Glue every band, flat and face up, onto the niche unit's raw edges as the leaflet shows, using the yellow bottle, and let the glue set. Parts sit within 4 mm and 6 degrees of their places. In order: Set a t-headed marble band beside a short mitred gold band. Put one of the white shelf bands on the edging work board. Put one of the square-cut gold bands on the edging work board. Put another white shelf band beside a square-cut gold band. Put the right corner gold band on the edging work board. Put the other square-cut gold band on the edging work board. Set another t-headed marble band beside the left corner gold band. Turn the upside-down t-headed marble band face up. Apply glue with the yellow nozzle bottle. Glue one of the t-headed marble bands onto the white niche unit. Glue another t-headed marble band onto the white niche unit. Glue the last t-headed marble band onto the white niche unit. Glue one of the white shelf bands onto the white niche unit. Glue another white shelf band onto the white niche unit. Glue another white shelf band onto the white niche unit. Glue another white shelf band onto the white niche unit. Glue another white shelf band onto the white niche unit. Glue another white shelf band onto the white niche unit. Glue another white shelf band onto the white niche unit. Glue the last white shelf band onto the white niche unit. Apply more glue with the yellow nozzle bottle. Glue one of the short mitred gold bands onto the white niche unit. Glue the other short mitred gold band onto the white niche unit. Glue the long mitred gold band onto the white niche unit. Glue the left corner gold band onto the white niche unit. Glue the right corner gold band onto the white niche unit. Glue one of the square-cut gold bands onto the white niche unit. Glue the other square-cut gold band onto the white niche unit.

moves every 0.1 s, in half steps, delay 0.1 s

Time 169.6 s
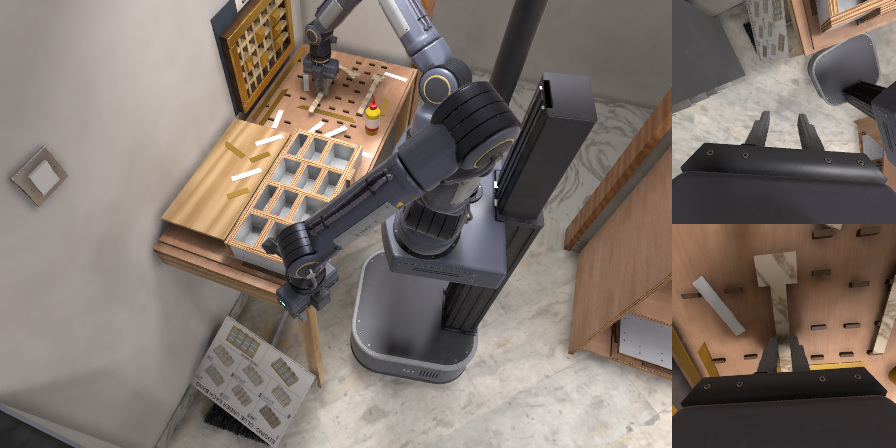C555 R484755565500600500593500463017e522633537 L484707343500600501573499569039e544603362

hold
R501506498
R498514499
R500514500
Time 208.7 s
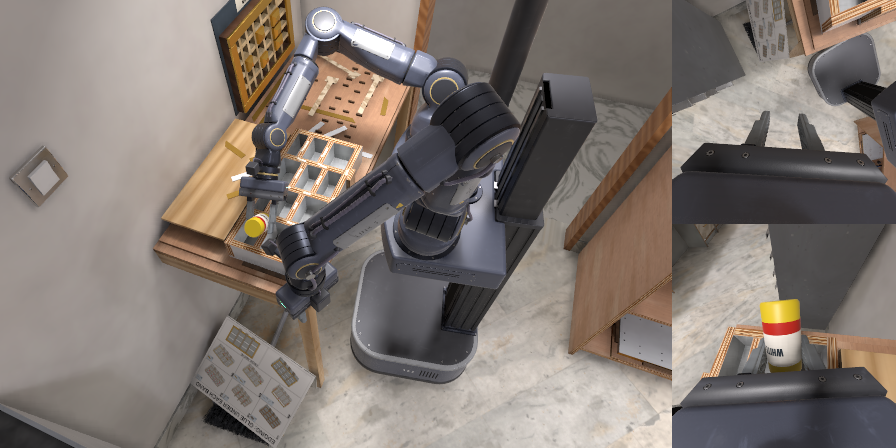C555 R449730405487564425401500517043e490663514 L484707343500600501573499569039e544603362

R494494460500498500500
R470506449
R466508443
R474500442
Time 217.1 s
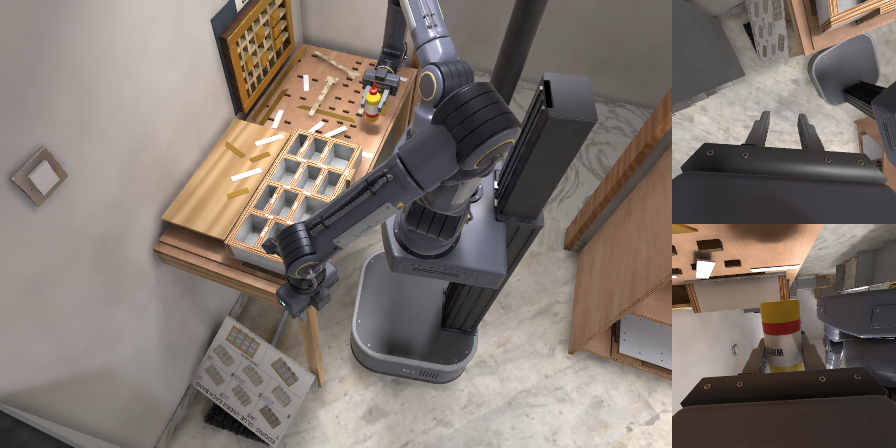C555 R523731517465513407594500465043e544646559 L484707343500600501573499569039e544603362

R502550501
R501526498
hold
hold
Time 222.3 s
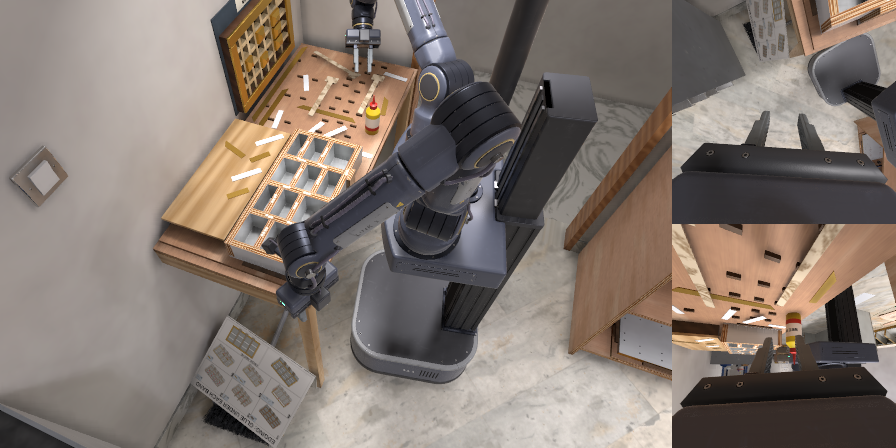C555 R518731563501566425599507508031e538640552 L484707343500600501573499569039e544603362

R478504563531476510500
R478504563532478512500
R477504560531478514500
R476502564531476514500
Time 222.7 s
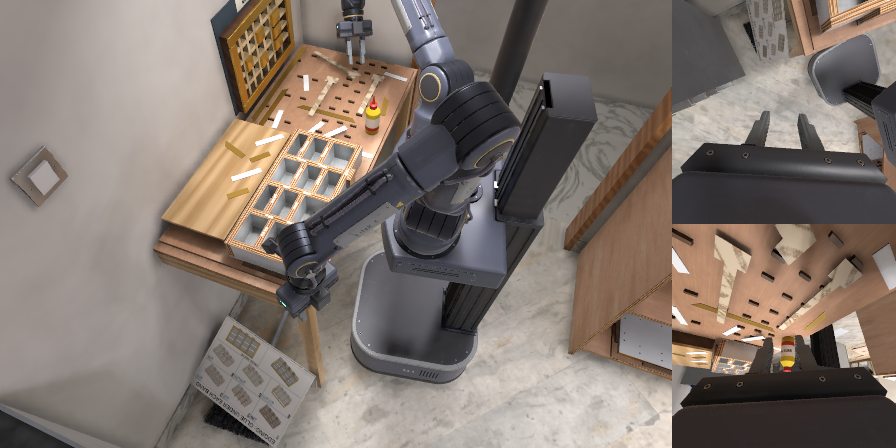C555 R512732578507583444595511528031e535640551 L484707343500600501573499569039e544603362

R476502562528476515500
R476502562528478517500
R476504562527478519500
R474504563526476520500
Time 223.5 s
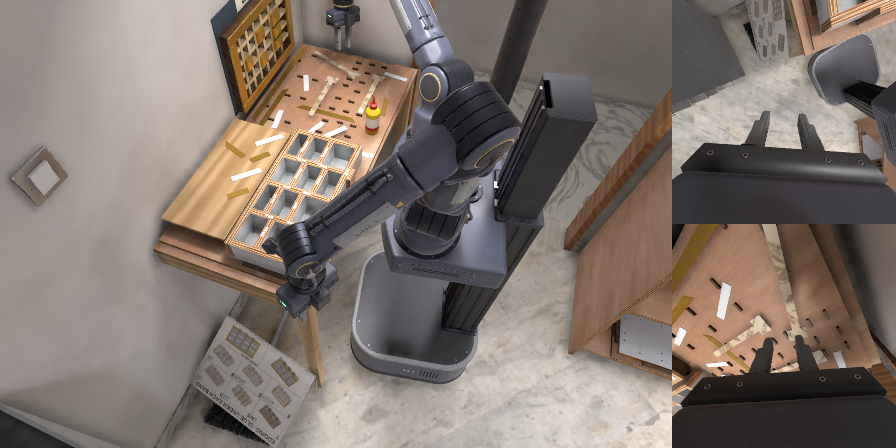C555 R501736604495598481576516563031e535643553 L484707343500600501573499569039e544603362

R485546528516484518500
R492544514511490514500
R498528505
R502508501
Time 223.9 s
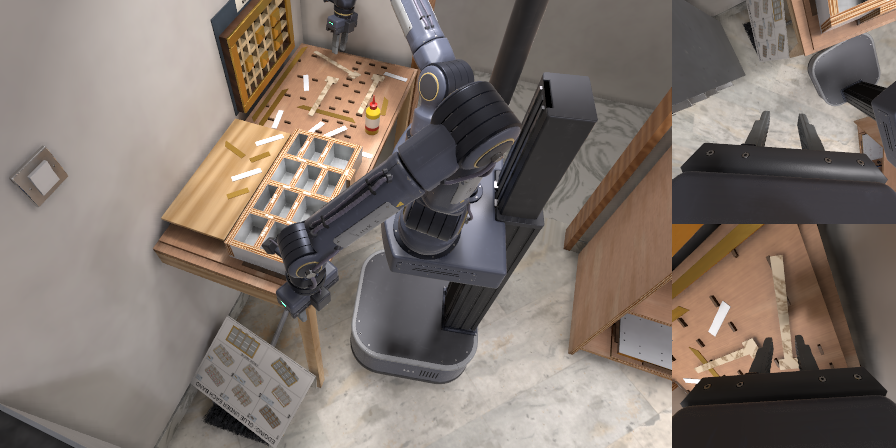C555 R498746609486598490566517573031e537647556 L484707343500600501573499569039e544603362

hold
hold
hold
R501498498
R499510497
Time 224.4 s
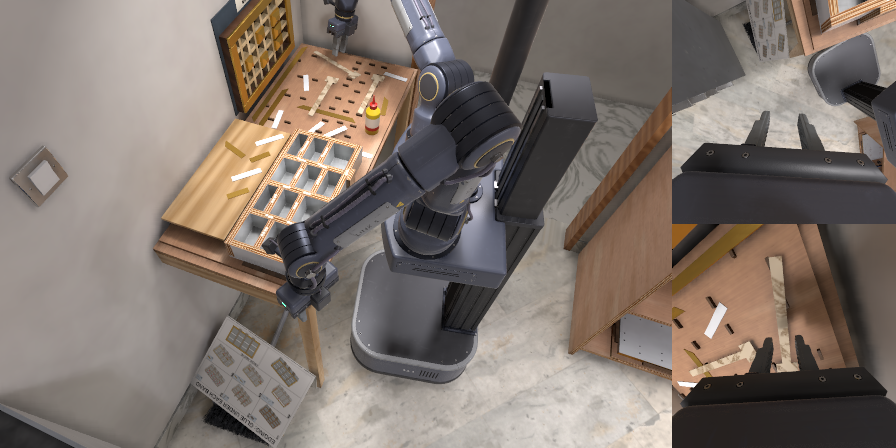C555 R498746609485598490566517573031e537647556 L484707343500600501573499569039e544603362

R496530494
R494544493500498500500
R494546493
R495532496
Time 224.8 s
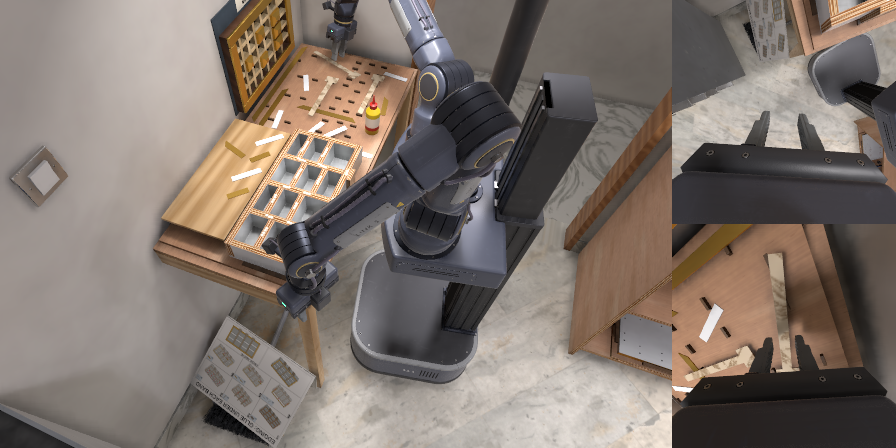C555 R497753609486598490566517573031e535651558 L484707343500600501573499569039e544603362

R498520495
R501508498
hold
hold
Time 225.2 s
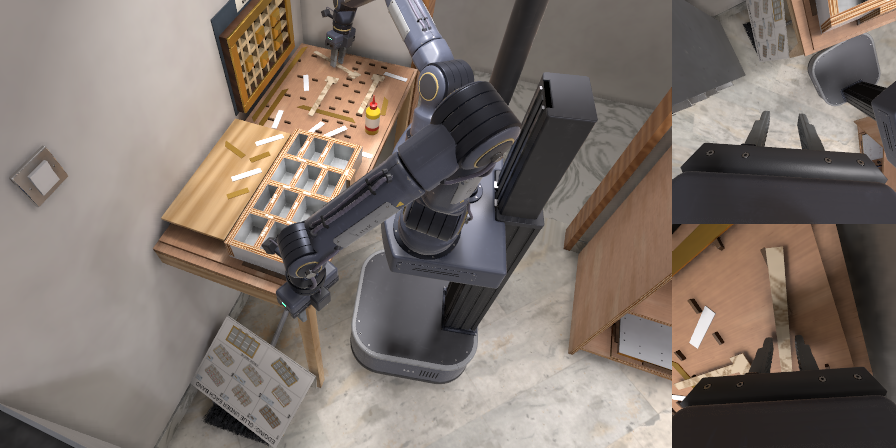C555 R497757608486598490566517573031e535653558 L484707343500600501573499569039e544603362

R501498498500500500482
hold
hold
hold
hold
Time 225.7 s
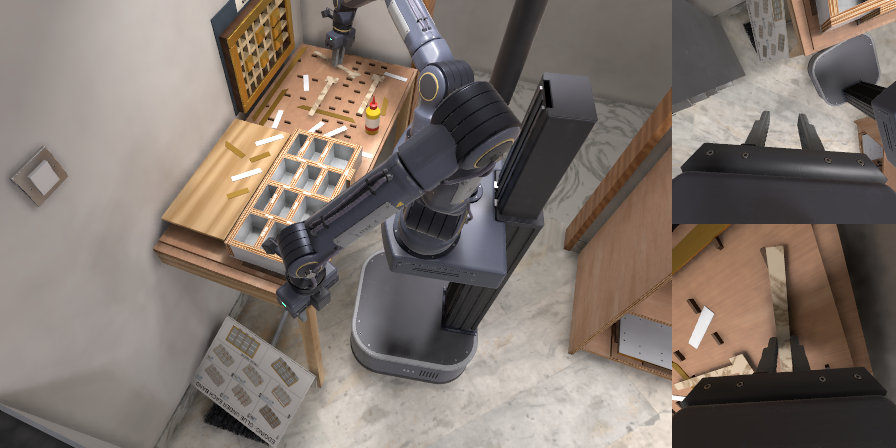C555 R497757608486598490566517573017e535653558 L484707343500600501573499569039e544603362

hold
R501498498502500501494
hold
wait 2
R503478499
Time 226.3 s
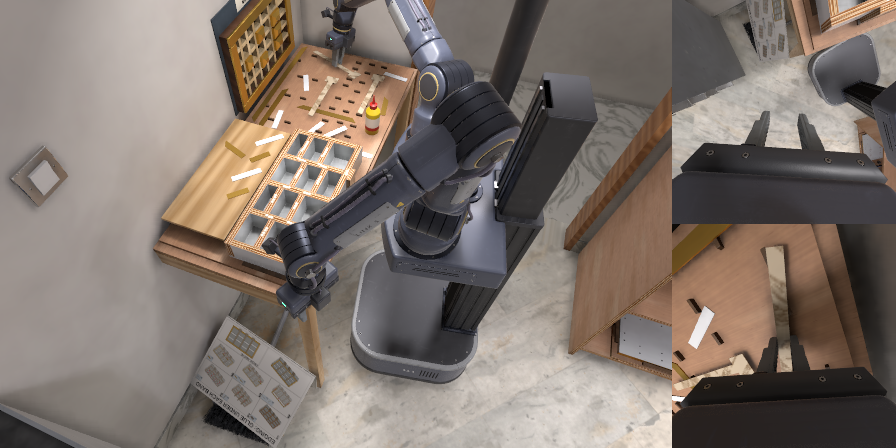C555 R497757608486598490566517574017e535653558 L484707343500600501573499569039e544603362

R501454498
R501426492500500500500
R498410479
R495410454501496498500
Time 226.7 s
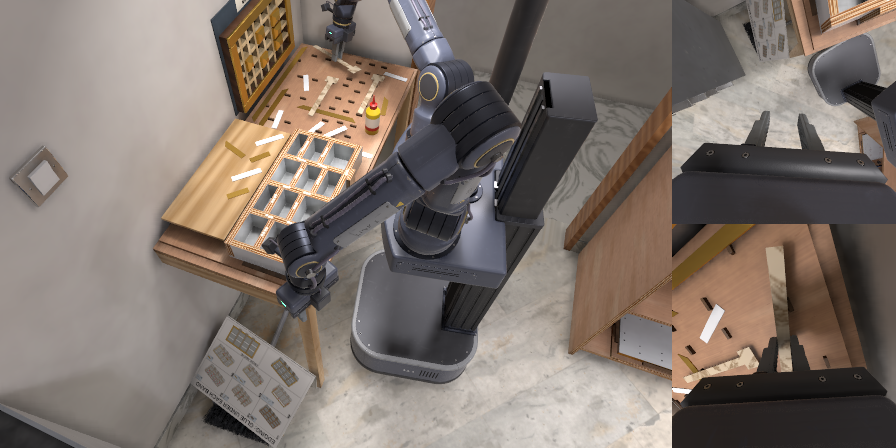C555 R497749608485598490566517573017e536647556 L484707343500600501573499569039e544603362

R489426427502494496500
R485454403502494496500
R485478392501494498500
R483494387501494498500
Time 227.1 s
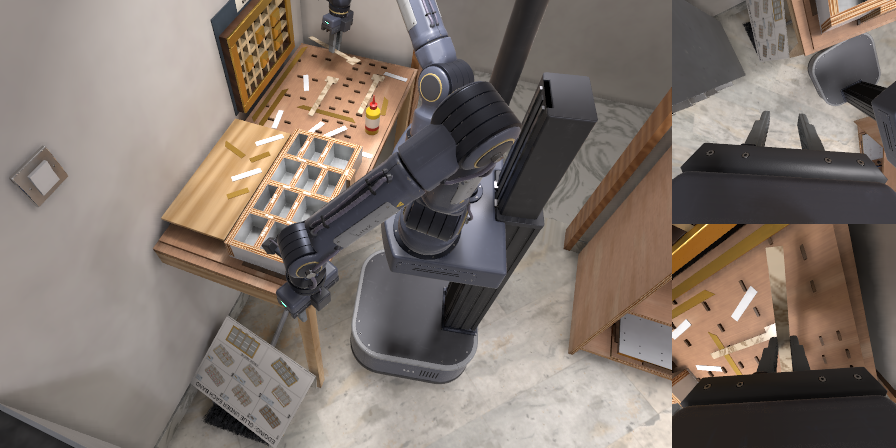C555 R494734591488599491563515576017e538628543 L484707343500600500573499569039e544603362

R482496389501494498500
R483498387502494496500
R485498388501494498500
R483498387501494498500
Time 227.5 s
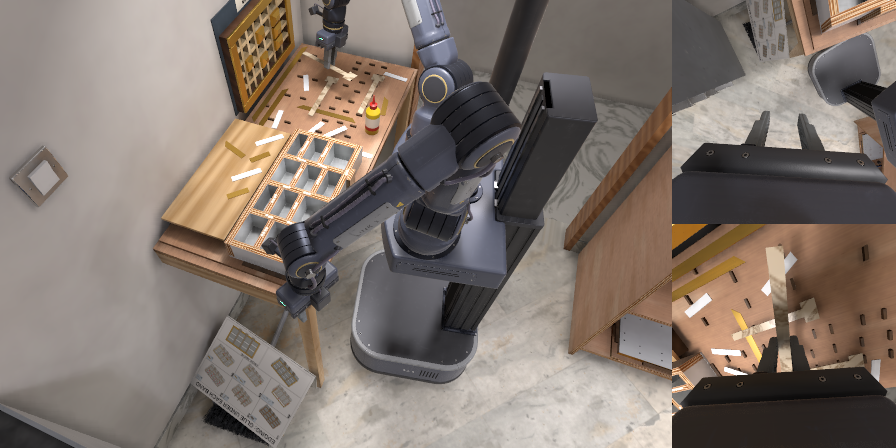C555 R490733571489599492560513579017e538622536 L484707343500600500573499569039e544603362

R482498389501494498500
R483498387502494496500
R484500390501494498500
R483500387501494498500
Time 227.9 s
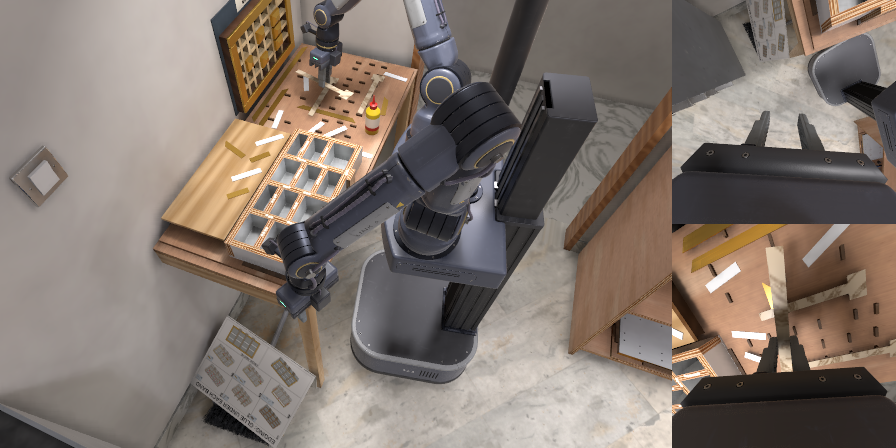C555 R486733547491599493557511581017e537616527 L484707343500600501573499569039e544603362

R482498389501494498500
R483498387501494498500
R484498390501494498500
R485500392501494498500
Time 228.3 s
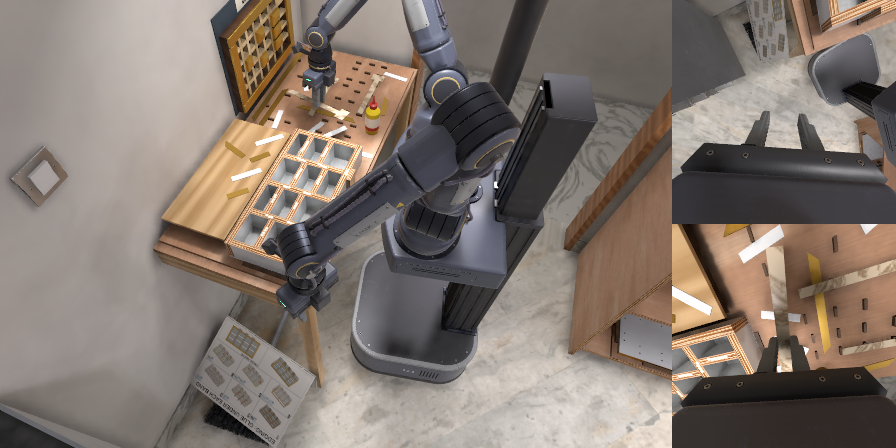C555 R482733523493600494554509584017e533613518 L484707343500600501573499569039e544603362

R483500387501494498500
R484498390501494498500
R484498390503494499500
R484498390503494499500
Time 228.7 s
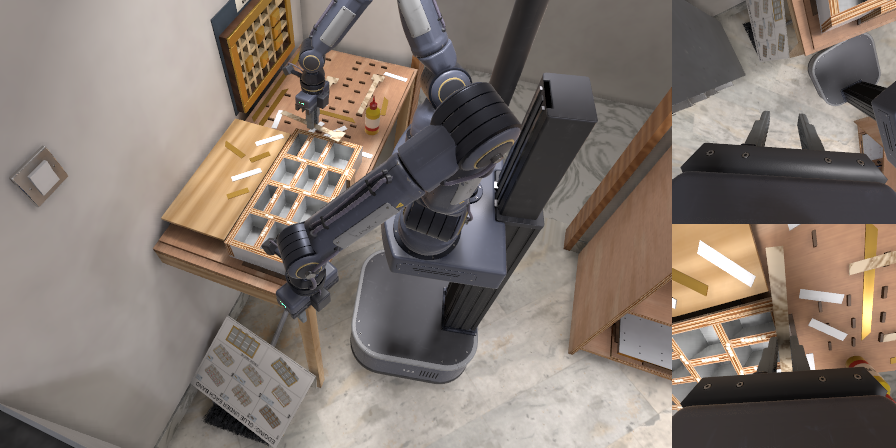C555 R478733500495600495550507586017e527611506 L484707343500600501573499569039e544603362

R482498389501494498500
R481500391501494498500
R483500391501494498500
R484498390501494498500
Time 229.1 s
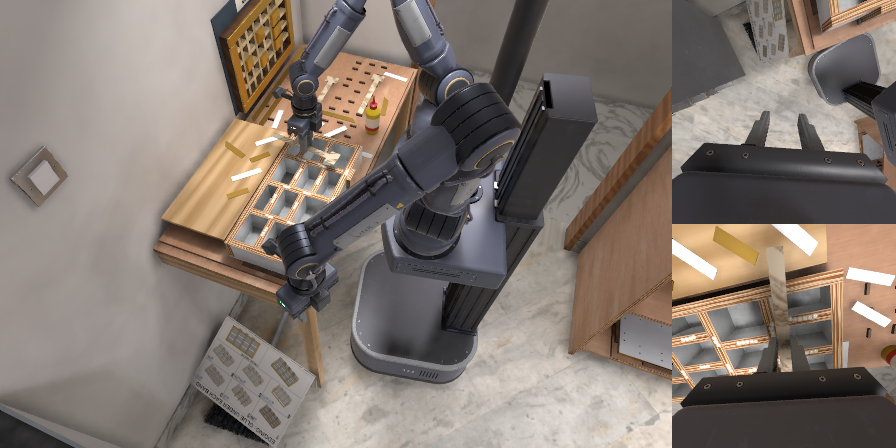C555 R474733477497600496547505588017e522612492 L484707343500600501573499569039e544603362

R484498390501494498500
R484500390503494499500
R484500390503494499500
R484498390501494498500
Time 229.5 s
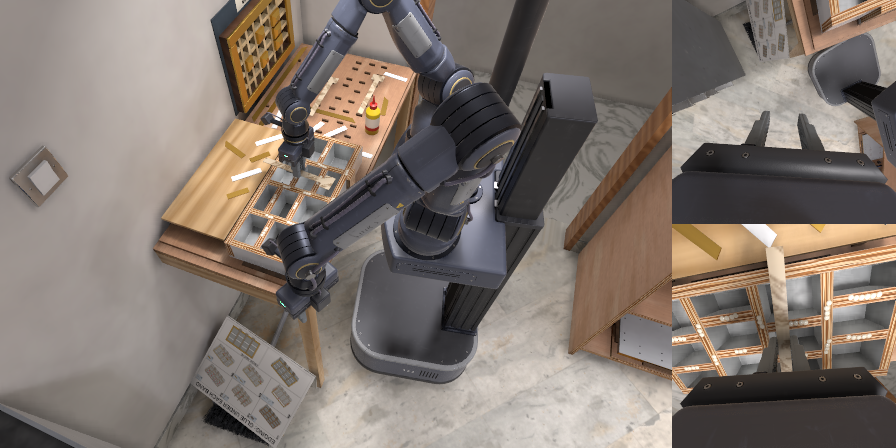C555 R470733450498600498542502591017e516617473 L484707343500600501573499569039e544603362

R482500393501494498500
R484506399500494500500
R486512404502494501500
R490520430
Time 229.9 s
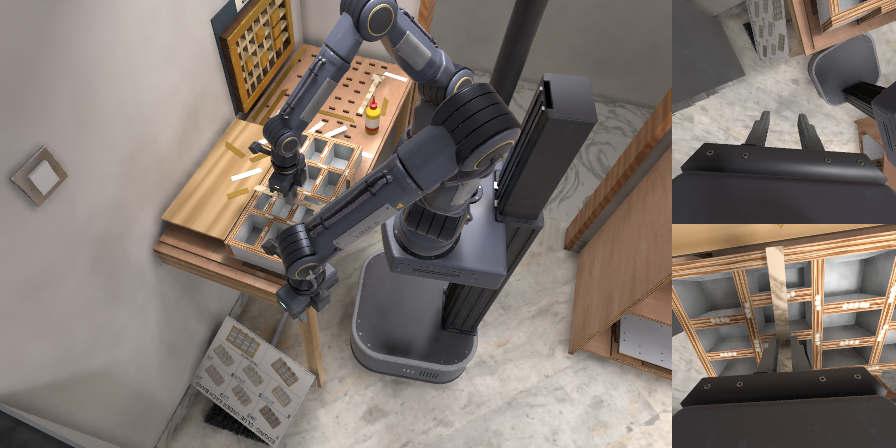C555 R466734428500600500539501592017e513624459 L484707342500600501573499569039e544603362

R494526455500498500500
R498520484
hold
hold
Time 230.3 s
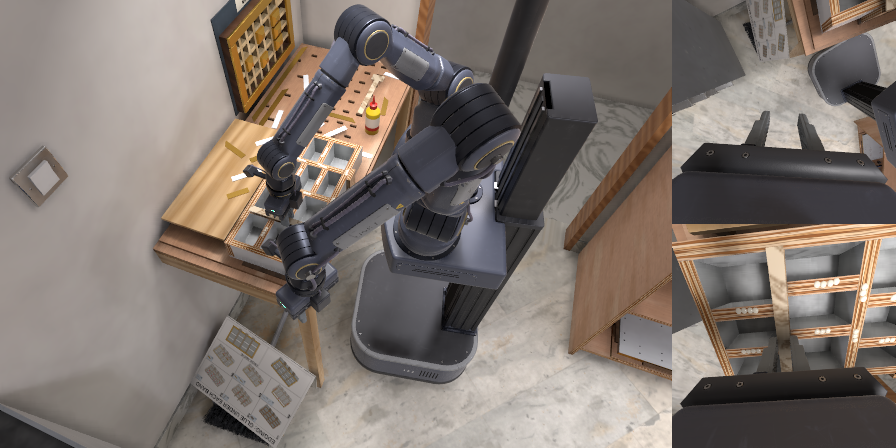C555 R464739419500600500537500593017e511628455 L484707343500600501573499569039e544603362

hold
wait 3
R502498505
hold
hold
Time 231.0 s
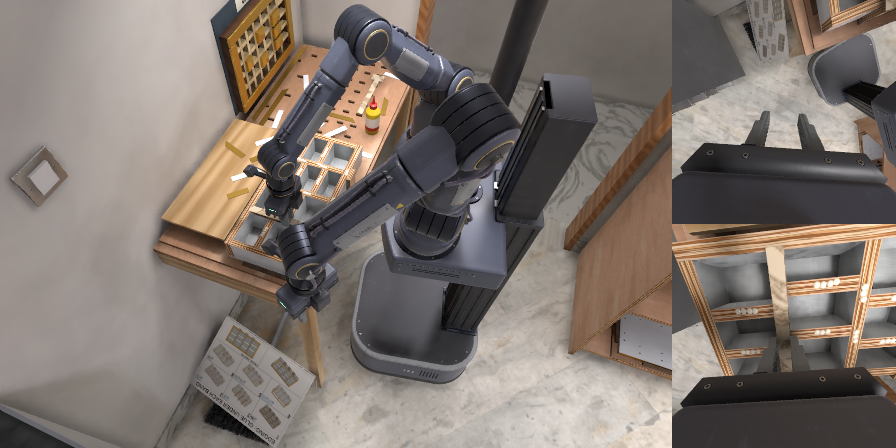C555 R464739420500600500537500593017e511628455 L484707342500600501573499569039e544603362

hold
R504506500
R505514498
R505516498
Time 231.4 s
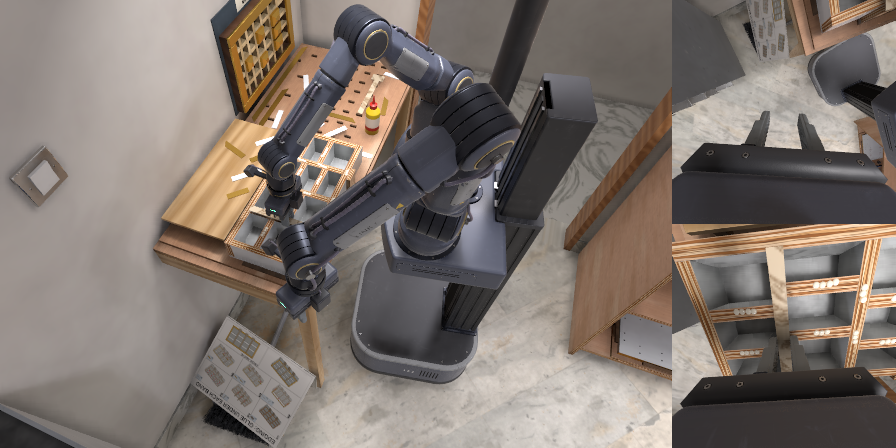C555 R464740420500600500537500593017e511628454 L484707343500600501573499569039e544603362

R504510500500500500514
R504504502
hold
hold
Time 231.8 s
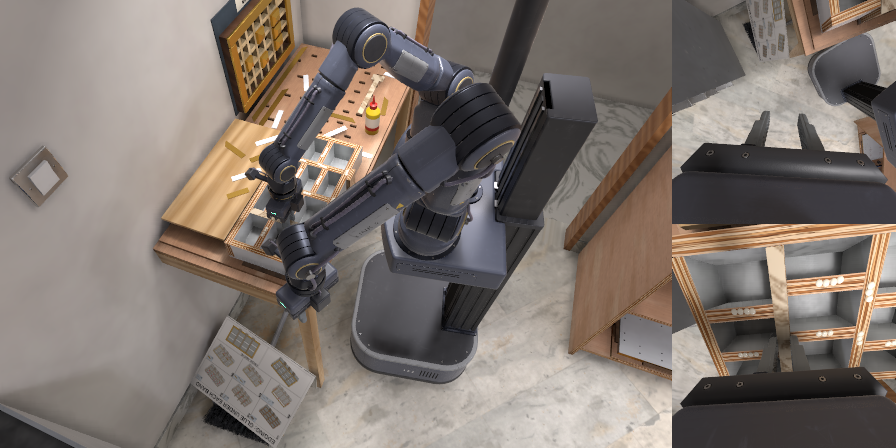C555 R465741420500600500537500593022e511629454 L484707343500600501573499569039e544603362

hold
hold
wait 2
R502480514500496500500
R506458531500490500500
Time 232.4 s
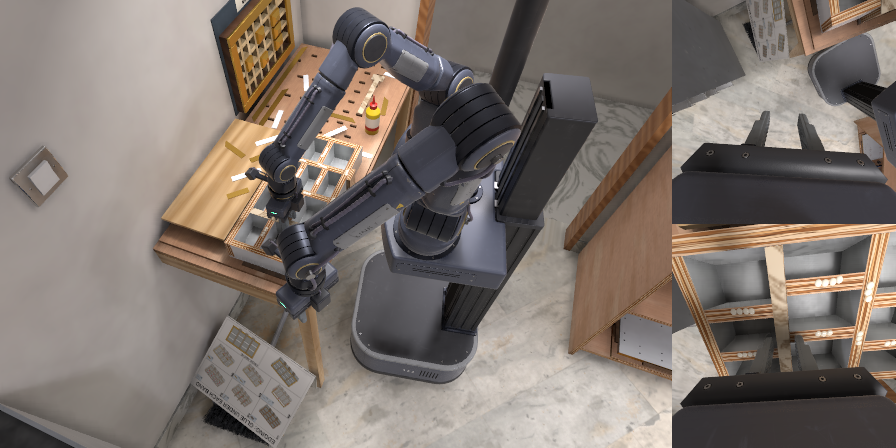C555 R465740420500600500536500593031e511628455 L484707342500600501573499569039e544603362

R510454566500480500500
R514468594500472500500
R516484610500468500500
R516492615500466500500
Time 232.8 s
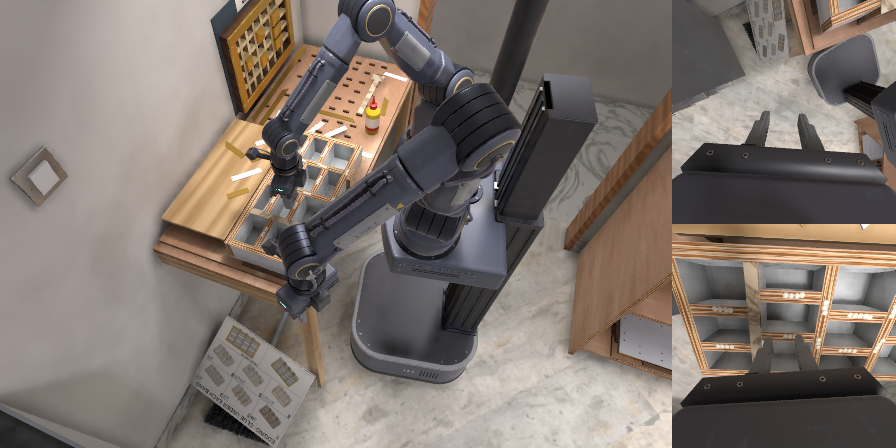C555 R467733438500600500519500598031e514620469 L484707343500600501573499569039e544603362

R518498616500466500500
R518498616500466500500
R517498617502464501500
R516498615502466501500
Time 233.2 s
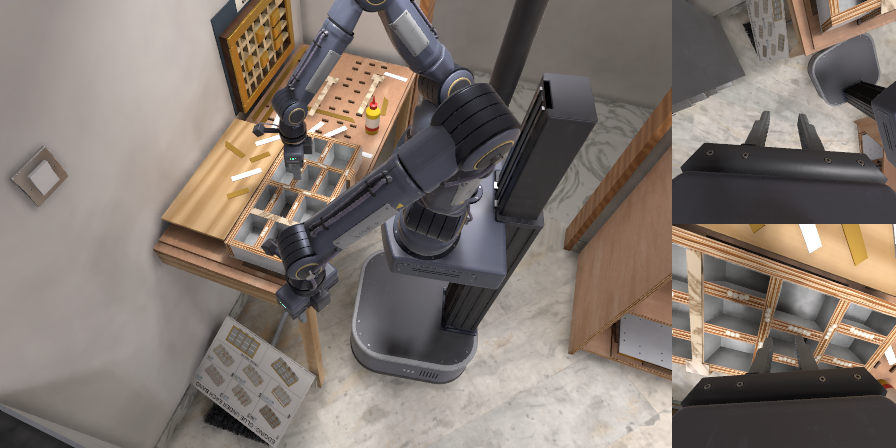C555 R470733462500600500493500600031e516616487 L484707343500600501573499569039e544603362

R516500615500466500500
R516500615500466500500
R516498615502466501500
R517498617503466499500
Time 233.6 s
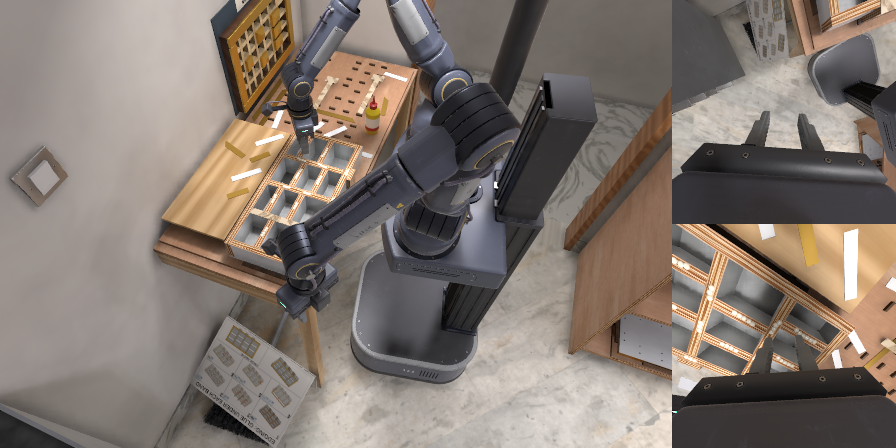C555 R473733483500600500472500596031e520615499 L484707343500600501573499569039e544603362

R518498616501466498500
R517500617500464500500
R515500617500464500500
R517498613502466501500
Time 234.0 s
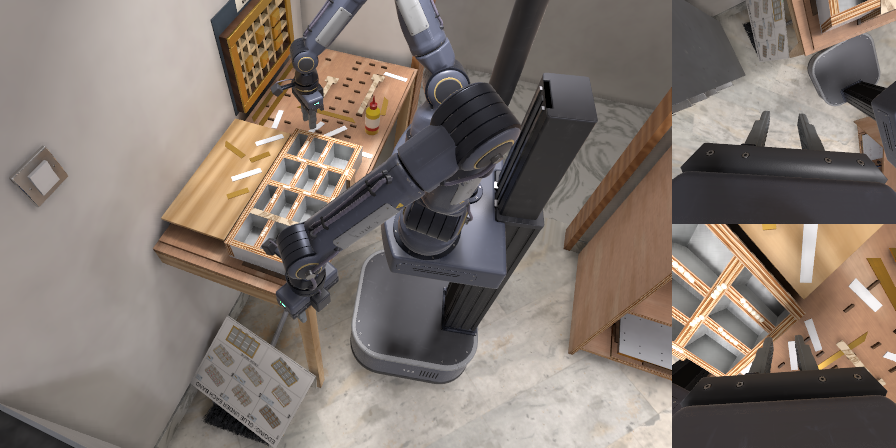C555 R477733511500600500446500584031e528615518 L484707343500600501573499569039e544603362

R517498613502466501500
R516498615500464500500
R516500615500464500500
R515500617500464500500
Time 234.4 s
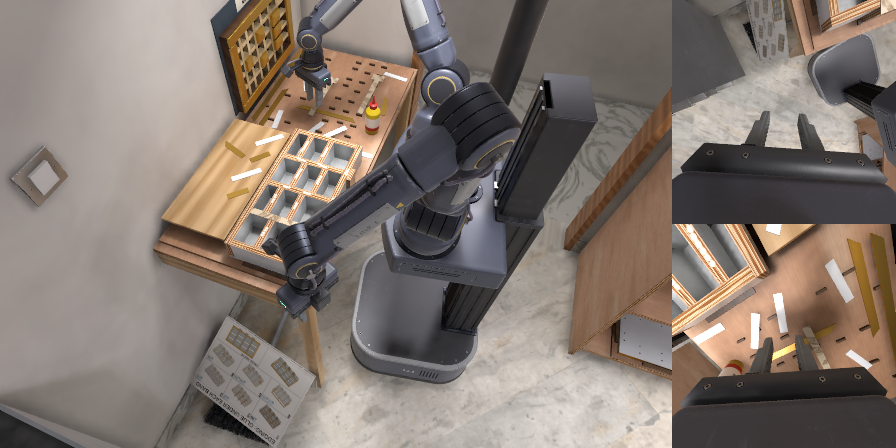C555 R480733535500600500426500568031e534618528 L484707343500600501573499569039e544603362

R518502616502466501500
R517506613502466501500
R516524601500466500500
R513544587500468500500
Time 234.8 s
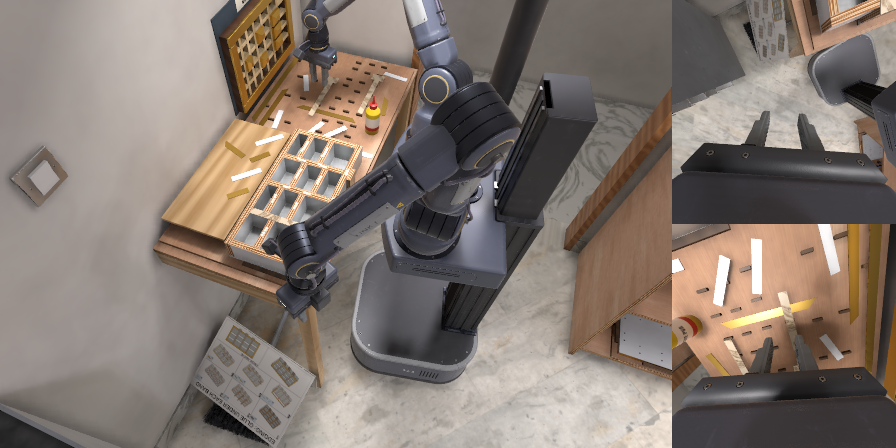C555 R483734556500600500413500550031e537621535 L484707343500600501573499569039e544603362

R508554556502476501500
R505552528502486501500
R503532508
hold
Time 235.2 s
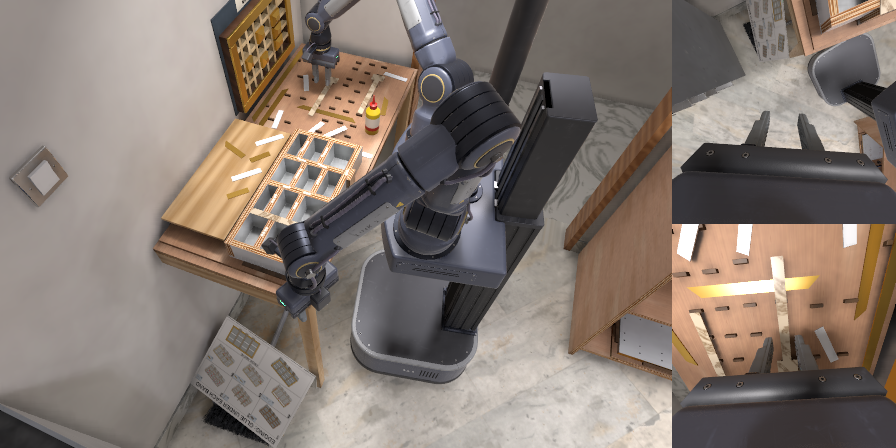C555 R485746566500600500407500537031e534631544 L484707343500600501573499569039e544603362

hold
hold
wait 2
R499498497
R500498496
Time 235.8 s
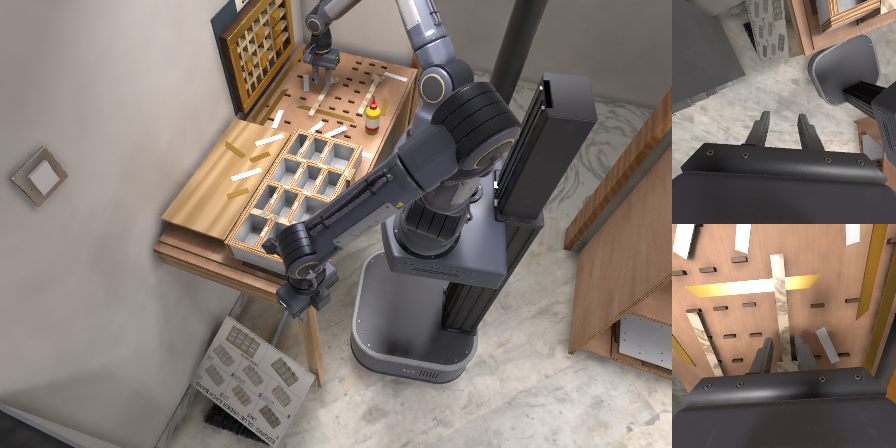C555 R485746566500600500407500537031e534631544 L484707343500600501573499569039e544603362

hold
hold
hold
R501520498
R501542498
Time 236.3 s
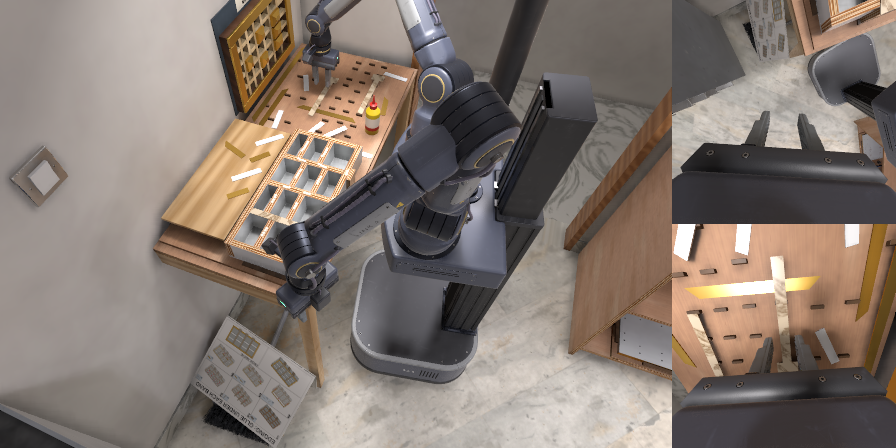C555 R484746566500600500407500537031e534631544 L484707343500600501573499569039e544603362

R501550498
R500540500
R503528499
R503516499
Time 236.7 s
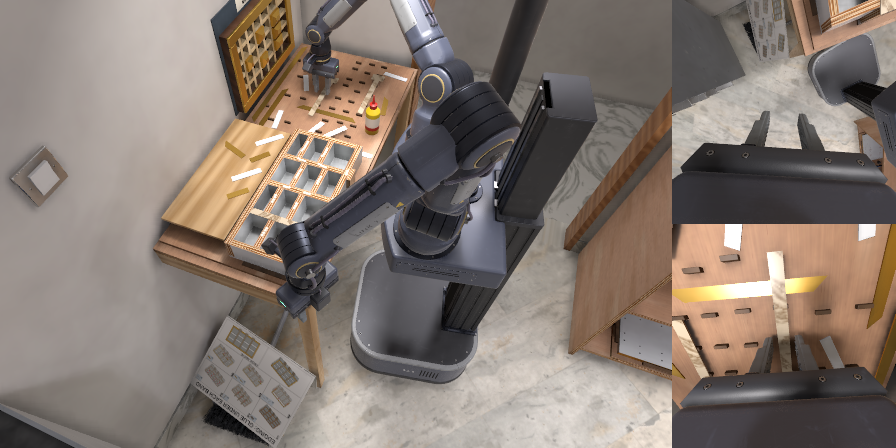C555 R484755566500600500407500537031e530637546 L484707343500600501573499569039e544603362

hold
R500500500
R500500500500500500482
hold
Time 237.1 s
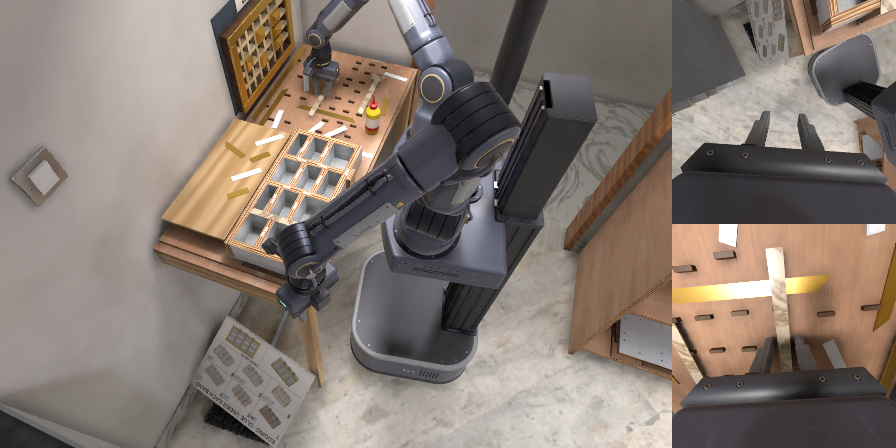C555 R484757566500600500407500537031e530637546 L484707343500600501573499569039e544603362

R503498499
hold
hold
hold
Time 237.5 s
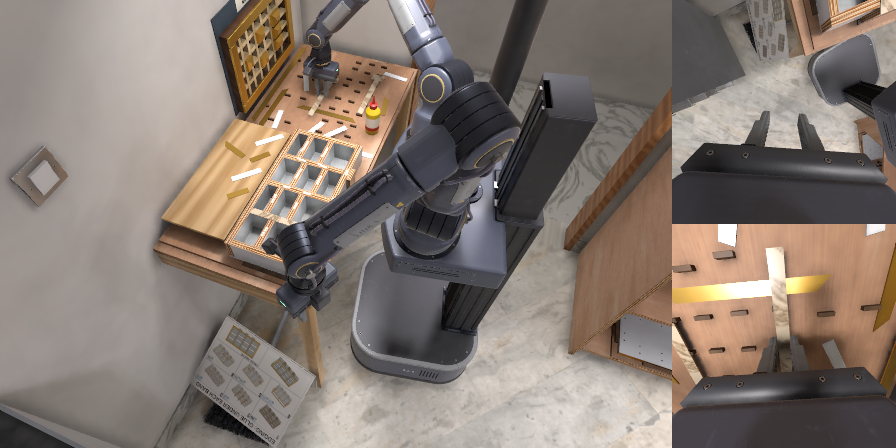C555 R484757566500600500407500537017e530637546 L484707343500600501573499569039e544603362

R501498498500500500495
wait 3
R502480501
R503458499
R501432494500504500500
R501416483500512500500
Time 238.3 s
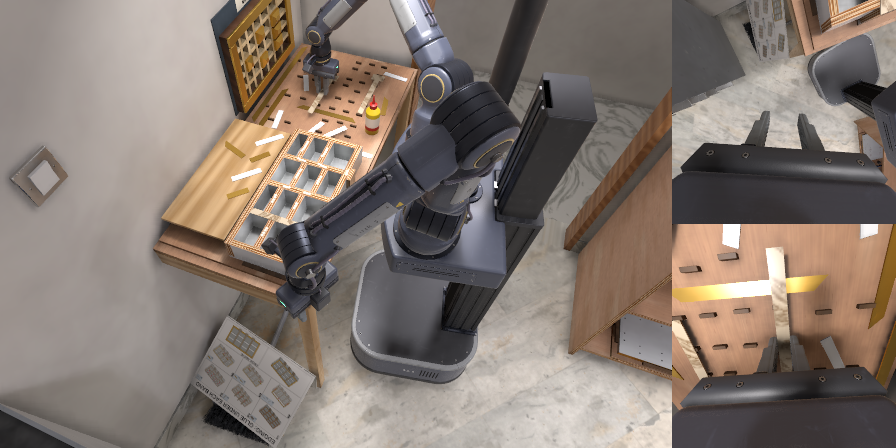C555 R484751566500600500407500537017e533632544 L484707343500600501573499569039e544603362

R498416462500524500500
R498426437500532500500
R496452417500536500500
R495476405500538500500
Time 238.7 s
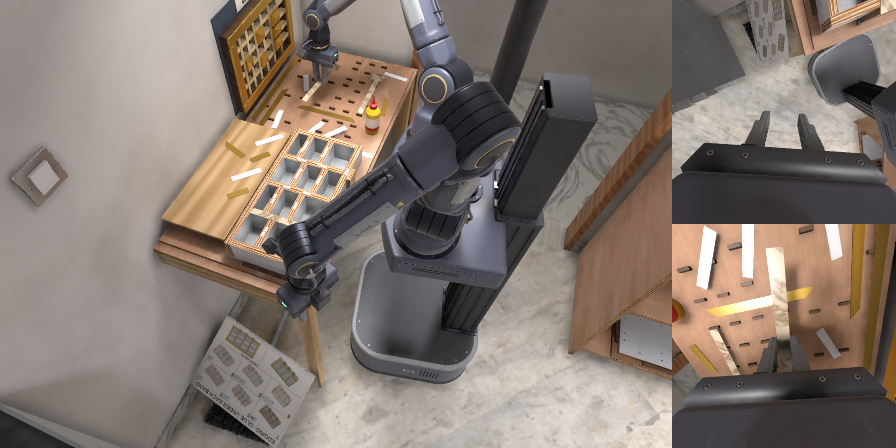C555 R483736558500600500414500551017e536623537 L484707343500600501573499569039e544603362

R492490396498538499500
R494496396498536499500
R495500395500538500500
R492498396500538500500
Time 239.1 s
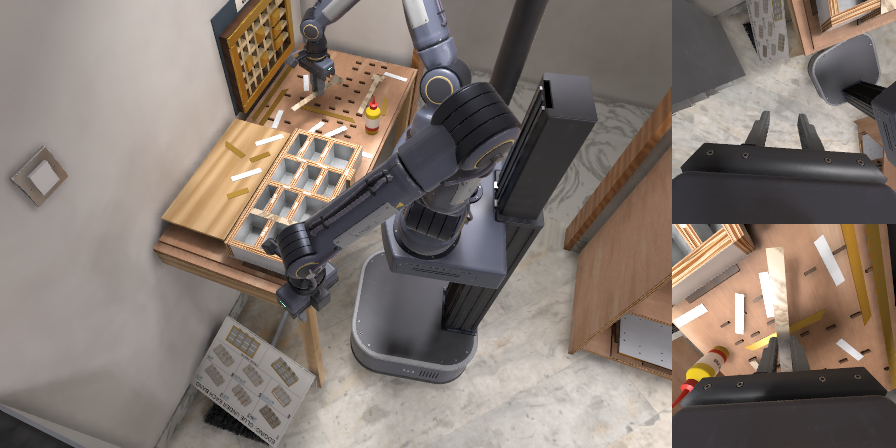C555 R482733535500600500433500574017e534617526 L484707343500600501573499569039e544603362

R493498394500538500500
R494498396500538500500
R494500396499538502500
R493500394497538501500
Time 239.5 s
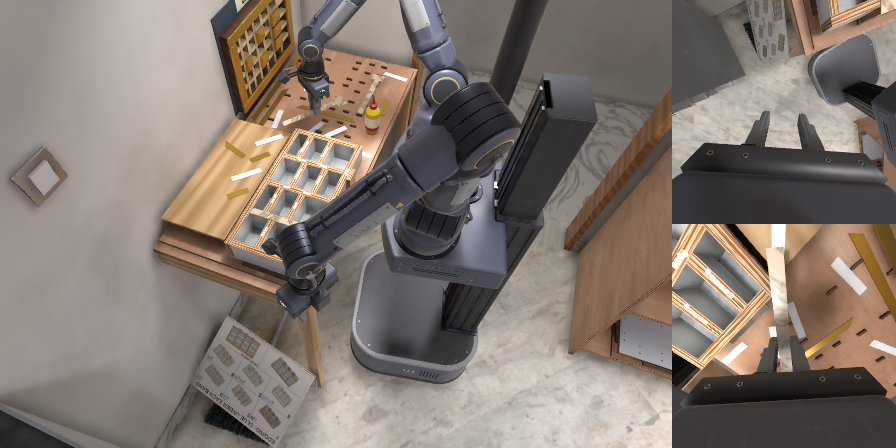C555 R480733516500600501453499588017e530614518 L484707343500600501573499569039e544603362

R494498396498538499500
R493498394500538500500
R493500398500538500500
R494500396497538501500
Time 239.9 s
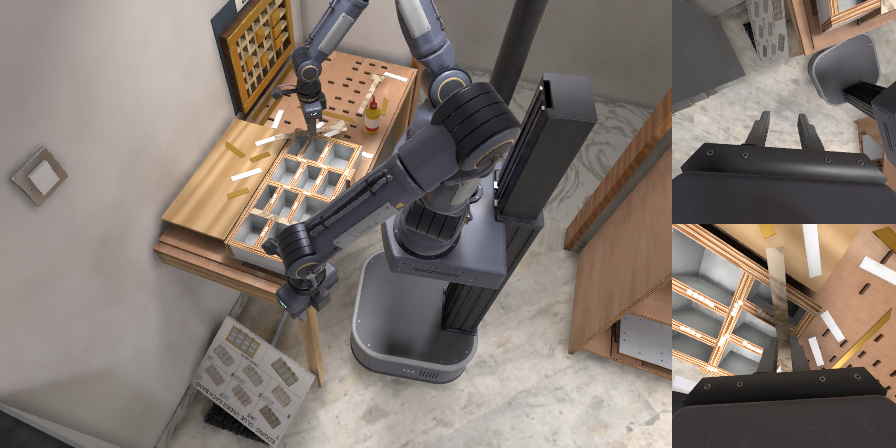C555 R478733493500600500479500598017e525613506 L484707343500600501573499569039e544603362

R493498398497538501500
R494498396500538500500
R496500397500538500500
R494500396499538502500
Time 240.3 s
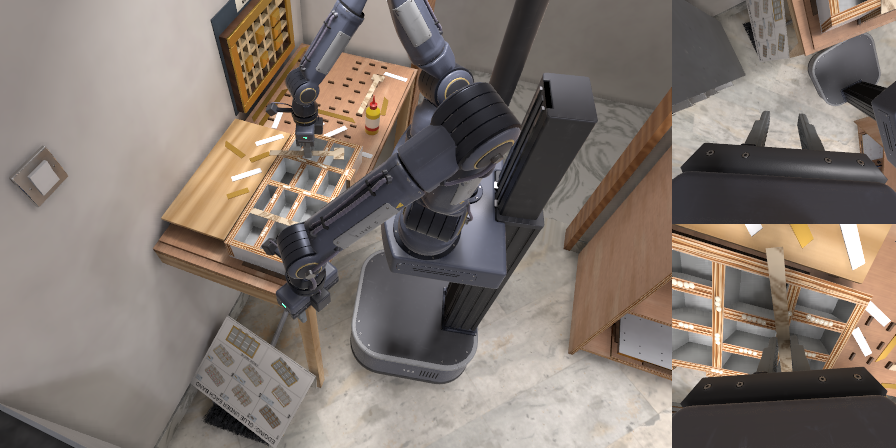C555 R476733471500600500506500600017e521613492 L484707343500600501573499569039e544603362

R494504401499536502500
R494512412498532499500
R497522435498522499500
R498526460499512502500
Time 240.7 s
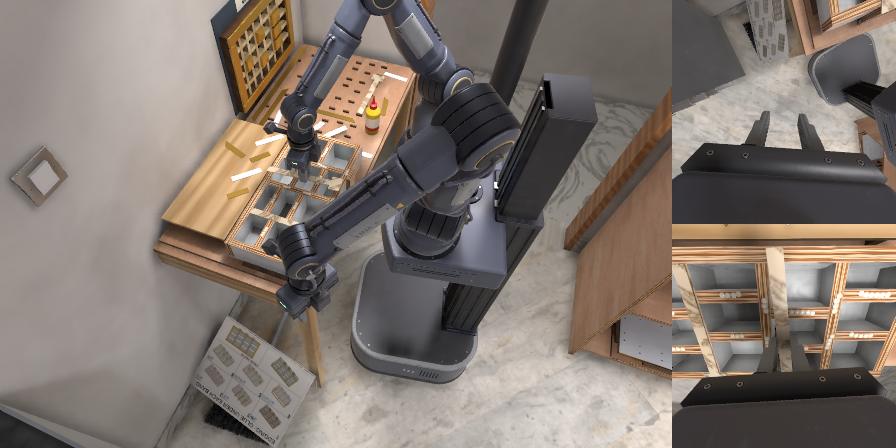C555 R475735450500600500532500595017e518615475 L484707342500600501573499569039e544603362

R501516483499504502500
hold
hold
R503500503
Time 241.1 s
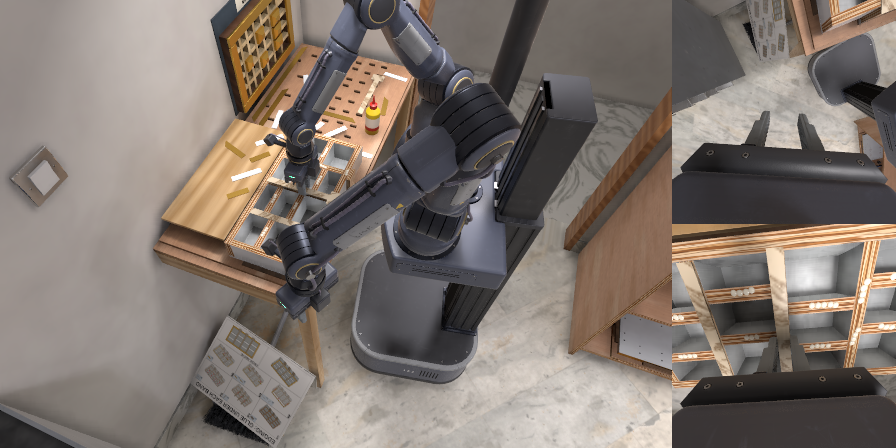C555 R474738445500600500537500593017e516618470 L484707343500600501573499569039e544603362

hold
R502504501
R503514503
R503518503
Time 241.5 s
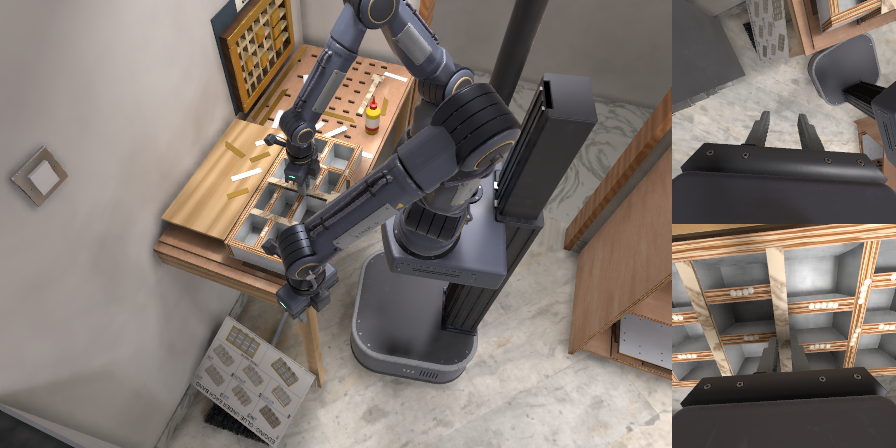C555 R474739445500600500537500593017e515619470 L484707342500600501573499569039e544603362

R503514503
R502506501500502500514
hold
hold
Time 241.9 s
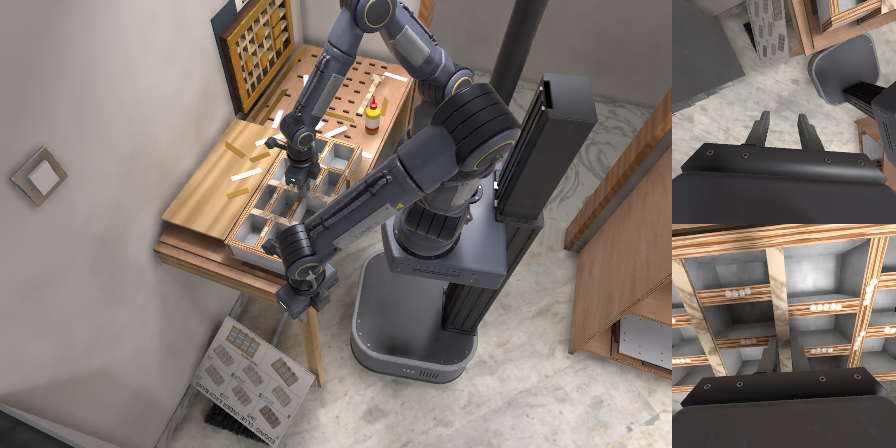C555 R474741445500600500537500593017e514620469 L484707343500600501573499569039e544603362

hold
hold
hold
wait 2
R507480510500496500500
